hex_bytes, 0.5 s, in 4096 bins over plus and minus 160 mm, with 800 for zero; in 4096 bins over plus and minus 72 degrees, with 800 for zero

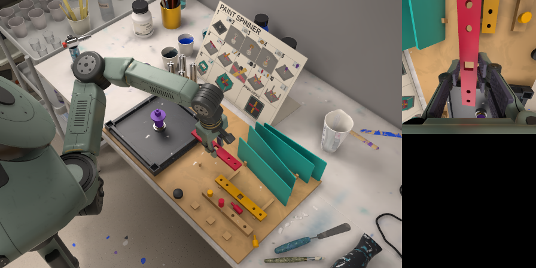R 38 1068 764, 11 99 10, -72 15 -68, 30. Camera 1195, -1 80 61, 100 1 0

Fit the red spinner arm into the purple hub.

28789B694800800800D27
